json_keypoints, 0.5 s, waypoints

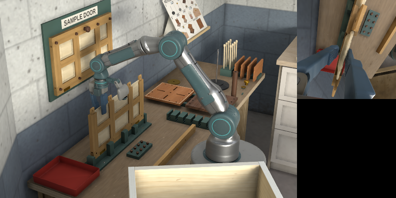R 623 72 270, -2 0 -100, -100 2 2, 23. Base. Camera -509 1792 1310, 41 -80 -43, -89 -45 0
{"arm": {"points": [625.0, 72.1, 389.6, 644.6, 71.8, 269.3, 601.6, 72.5, 270.0]}, "base": [0.0, 0.0, 0.000]}

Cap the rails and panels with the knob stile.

{"arm": {"points": [571.9, 90.5, 454.6, 596.4, 90.0, 334.1, 543.2, 90.9, 335.1]}, "base": [0.0, 0.1, 0.000]}
